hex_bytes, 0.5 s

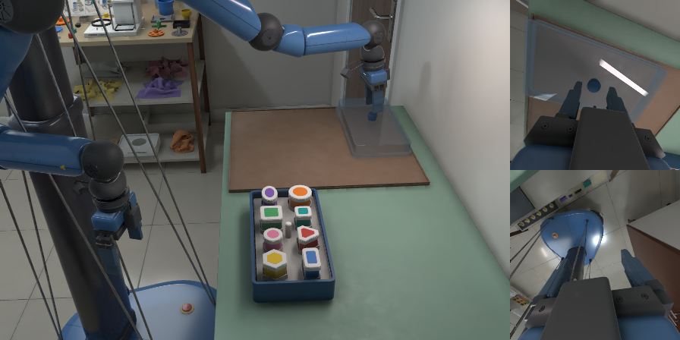R -290 701 750, 0 100 0, -23 0 -97, 94. L 345 692 1364, 13 99 2, 16 0 -99, 48. Base. Camera 793, -2 56 83, 100 3 0

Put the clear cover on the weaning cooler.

8008008008008008000007C07F79C680881A7E37D2800800800
